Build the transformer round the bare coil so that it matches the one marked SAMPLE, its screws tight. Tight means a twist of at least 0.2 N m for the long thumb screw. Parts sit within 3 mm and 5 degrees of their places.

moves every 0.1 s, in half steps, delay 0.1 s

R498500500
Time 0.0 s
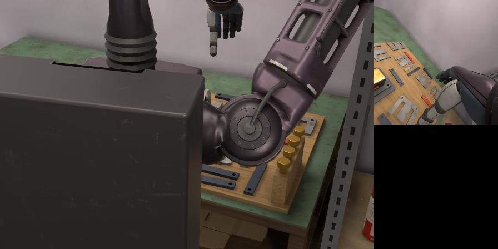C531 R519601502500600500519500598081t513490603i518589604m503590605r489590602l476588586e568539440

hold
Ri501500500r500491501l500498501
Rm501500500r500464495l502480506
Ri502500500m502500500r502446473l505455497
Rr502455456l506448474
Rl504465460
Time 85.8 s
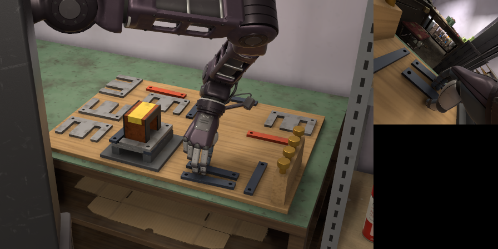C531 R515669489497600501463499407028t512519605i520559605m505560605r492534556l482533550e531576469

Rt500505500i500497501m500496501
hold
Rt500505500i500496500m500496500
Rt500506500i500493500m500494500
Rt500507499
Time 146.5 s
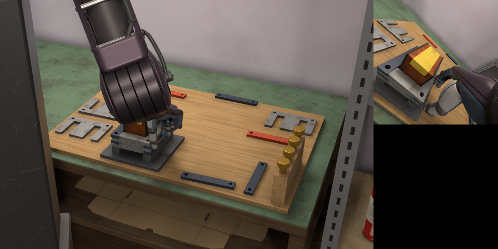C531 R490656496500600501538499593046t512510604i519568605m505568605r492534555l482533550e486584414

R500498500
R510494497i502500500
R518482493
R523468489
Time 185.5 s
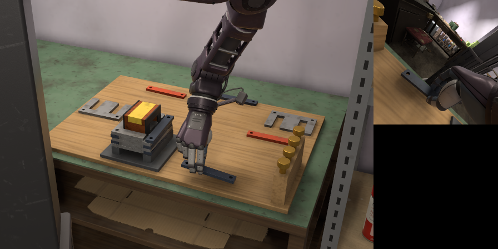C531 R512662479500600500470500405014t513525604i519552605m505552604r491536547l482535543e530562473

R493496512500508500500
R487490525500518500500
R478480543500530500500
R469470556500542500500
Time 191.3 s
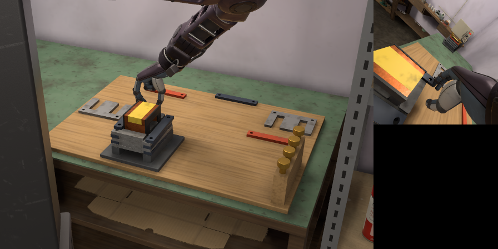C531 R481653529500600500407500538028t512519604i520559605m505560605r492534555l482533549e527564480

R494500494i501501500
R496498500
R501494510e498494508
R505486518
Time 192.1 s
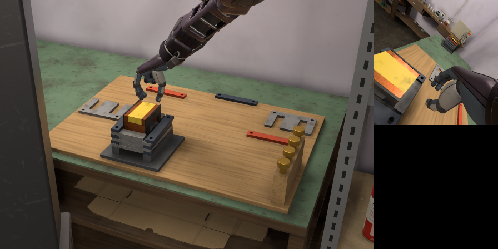C531 R482647532500600500407500538028t512519604i520560605m505560605r492534556l482533550e528562480

hold
hold
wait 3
R496480500t500491500i500509500m500509500
R496462500
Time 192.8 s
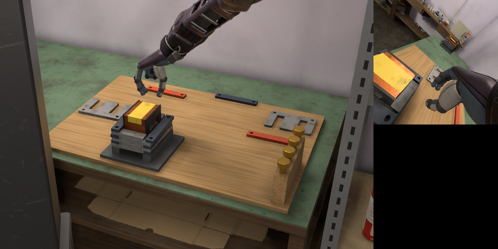C531 R482645533500600500407500538028t513519604i520559605m505560605r492534556l482533550e528561480

R498454500
R498458498502500500500
R498472498
hold
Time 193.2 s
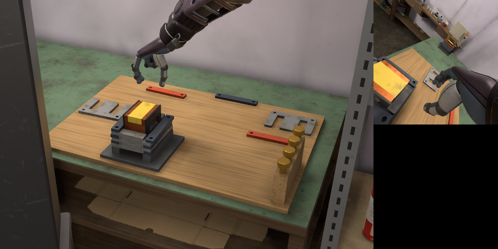C531 R482637533500600501408500538045t512511604i520568605m505568605r492534556l482533550e530557477

hold
hold
B500504500
B498517498
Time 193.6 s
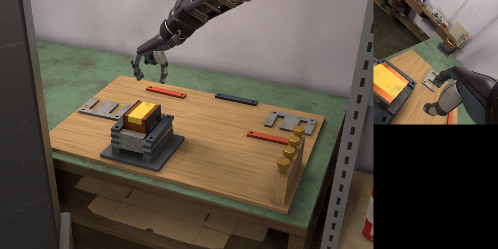C531 R482636533500600501407500538045t512510604i520568605m505568605r492534556l482533550e529557476

B496532496
B495543495
B495545495
B496537496
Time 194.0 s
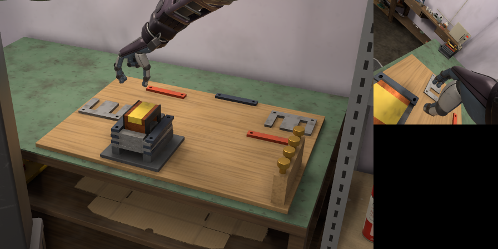C531 R467636527500600501408500539045t512510604i520568605m505568605r492534556l482533550e515557470

R506502502 B498522498
hold
hold
hold
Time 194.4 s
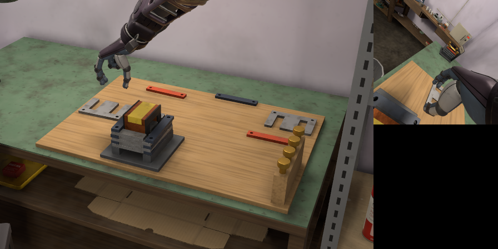C531 R463636526500600501408500540045t512510604i520568605m505568605r492534556l482533550e509557468

hold
hold
hold
hold
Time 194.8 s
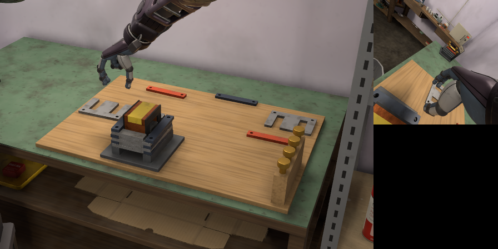C531 R462636526500600501408500539045t512510604i520568605m505568605r492534556l482533550e509557468

hold
hold
hold
R494500502498508496500
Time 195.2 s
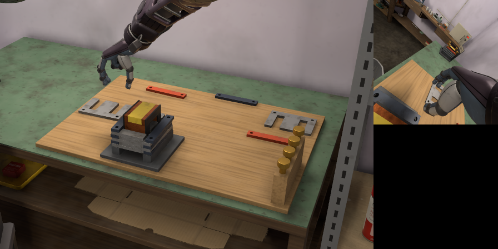C531 R463636526500600501408500540045t512510604i520568605m505568605r492534556l482533550e509557468

R494502506496516494500
R494504508496520494500
R494506508496522492500
R494506508494524492500
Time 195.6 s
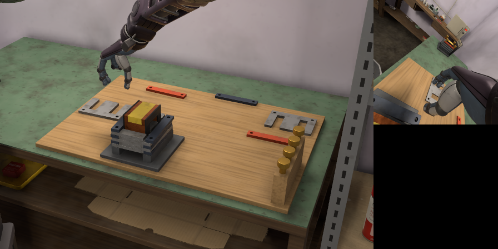C531 R462637527504600498413504550045t512510604i520568605m505568605r492534556l482533550e509557469

R492506508492526492500
R492508508493528490500
R491508510493532490500
R491508512491534489500
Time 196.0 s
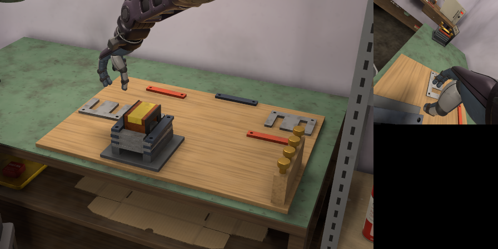C531 R461639529510599490428514567045t512510604i520568605m505568605r492534556l482533550e508559472

R493508514488536491500
R491512518487548489500
R489516521483562489500
R487518523482568491500
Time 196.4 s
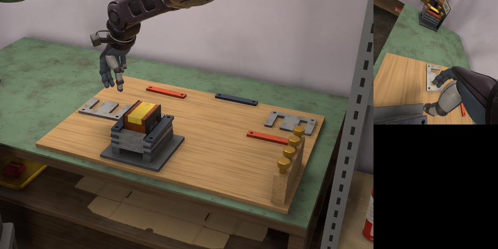C531 R460642532511596476456527586045t512510604i520568605m505568605r492534556l482533550e504562478

R489520525482570493500
R489520525486572495500
R489518523488572497500e472516534
R491518522492572500500
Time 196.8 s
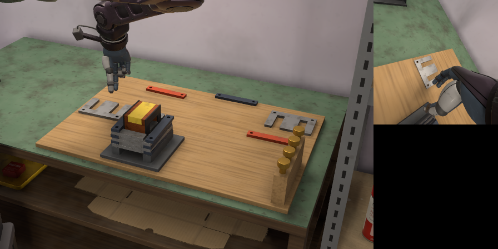C531 R457646537498593462505538592045t512510604i520568605m505568605r492534556l482533550e498567486

R491518522496572500500
R491520520500572500500
R491518518502570498500
R489518517506570494500
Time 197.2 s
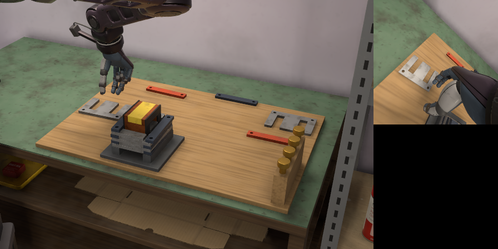C531 R455650542478592467551539576045t512510604i520568605m505568605r492534556l482533550e493572490

R487518517509570490500
R487518517511572489500e462516530
R487518517511570485500e456504540
R485516517509568480500e443498549
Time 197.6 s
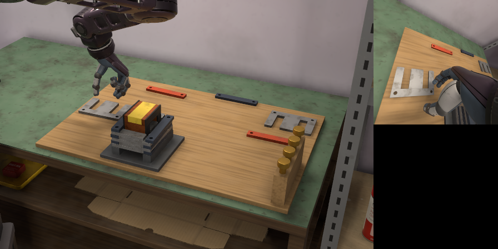C531 R453654546473595484582532547045t512510604i520568605m505568605r492534556l482533550e487575494

R485516517507568478500e431496554
R485516519503568476500e415492557
R485516517501566474500e398488560
R487514517499560474500e393490550
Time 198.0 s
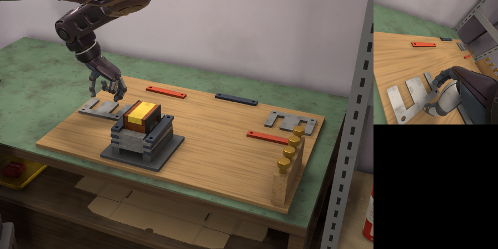C531 R450659551487599499599513496045t512510604i520568605m505568605r492534556l482533550e467574509

R489508515499552478500e398498538
R491504512497536484500e417504521
R494502508499522490500e439508511
R496502502498512494500e466506502
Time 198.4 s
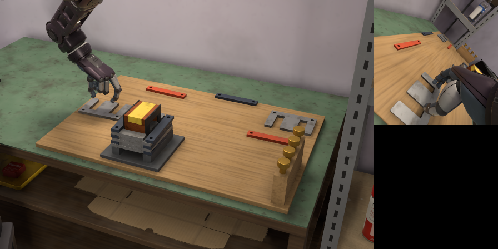C531 R449660554499600500595501469045t512510604i520568605m505568605r492534556l482533550e452574514

R496500498500504498500
hold
hold
hold
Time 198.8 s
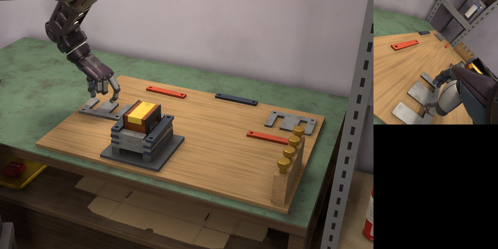C531 R448660554500600500594500466045t512510604i520568605m505568605r492534556l482533550e448574514

hold
hold
R500498496
hold
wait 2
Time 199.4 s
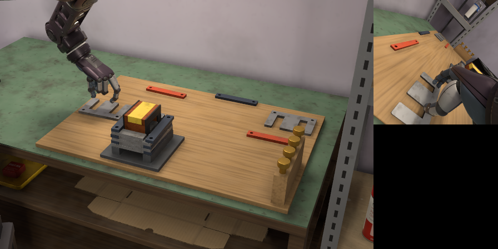C531 R449660554500600500594500466045t512510604i520568605m505568605r492534556l482533550e448574514

R498510496
R498522494
R500530494
R500534496
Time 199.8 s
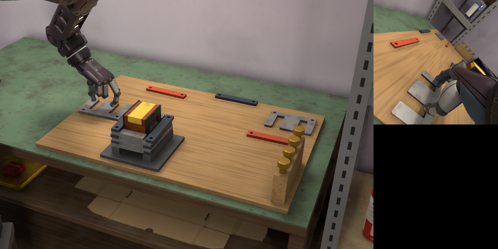C531 R449665553500600500594500466045t512510604i520568605m505568605r492534556l482533550e446578513

R500528496
R498518498
hold
hold
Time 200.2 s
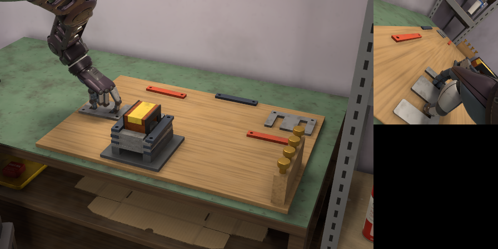C531 R449669553500600500594500466045t512510604i520568605m505568605r492534556l482533550e443582511

hold
Rt500506500i500495500m500495500
R498500498
R498500498500500502500
Rt500499500i500495500m500496500
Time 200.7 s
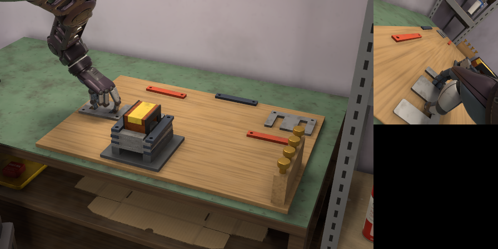C531 R449669553500600500594500466039t513514604i520567606m505564605r492534556l482533550e443582511

Rt500499500m500501500
Ri500495500m500501500
Ri500494500
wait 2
Ri500493499
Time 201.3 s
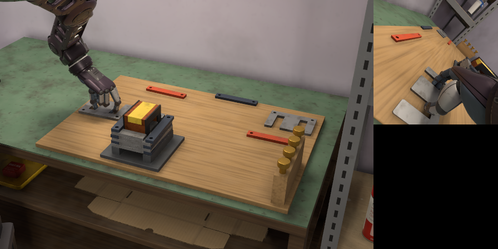C531 R449669553500600500594500465039t512512604i520563606m505565605r492534556l482533550e443582511

Ri500493499
Ri500493499
Rt500503500i500498499m500499500
Rr500500499
Rr500500498l500500499
Rt500502500
Ri499497500
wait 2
R498508498t501510499i499492499m500495499
R498516498t502522495i499486497m500489497r500501498l501500498
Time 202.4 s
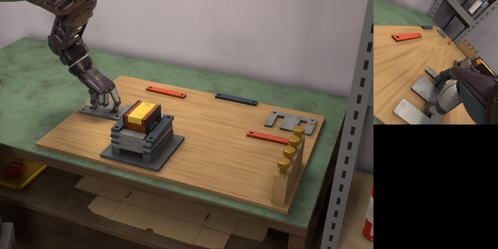C531 R449669553499600500594500466038t512513604i520564605m505565605r492534554l482533549e443583511

R496518498t504534489i498480495m499484495r500500498
Rt504537487m499484495r500500498
Rt504537486i498478494m499484494r500500498l500500498
Rm500483494r500500498
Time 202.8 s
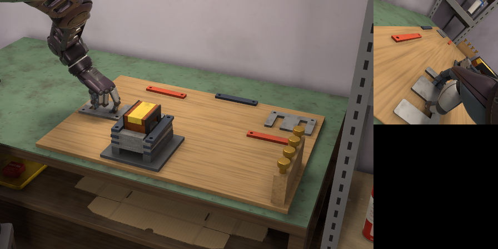C531 R449669553500600501594500465035t512516604i519563605m505563605r492534552l482533547e441584511

R498516496i498477494m500482494r500500498l500500498
R498508498t504536486r500500498l500501498
R498500498
R496494498
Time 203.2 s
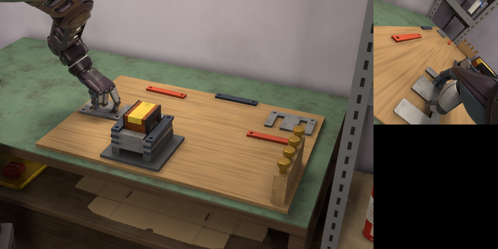C531 R449669553500600500594500465034t512516604i520563605m505563605r492534549l482534544e443583511

R496490496r500501499l500501499
R498484496500498502500
R506476492502496502500
R519466483504488508500
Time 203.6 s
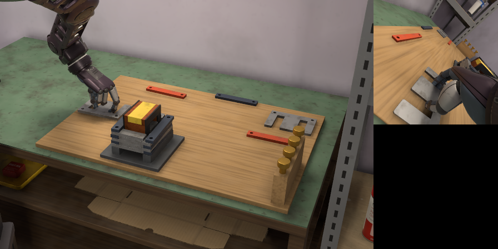C531 R449668553499600500594501466034t512516604i519562605m505562605r492535548l482535543e445581512

R530456474505480516500r500501499e600428504
R540442462505472522500e619414489
R545430454505466526500e628414469
R545424450502464528500
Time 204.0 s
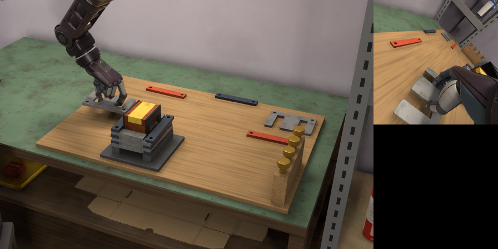C531 R454660548489599502597511480034t512516604i519562605m505562605r492535547l482535543e464567512

R545424450500464528500e626446425
R549428453499462524500
R555432449499458520500
R557448441497450516500
